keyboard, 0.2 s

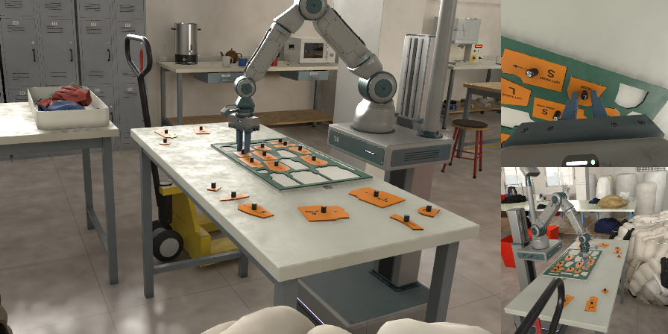R -9 476 1745, 1 100 1, -75 0 66, 24. Base. Camera 1329, 1 30 95, 100 -4 0

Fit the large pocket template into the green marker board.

> a9 r15 w4 e2 j1 z8
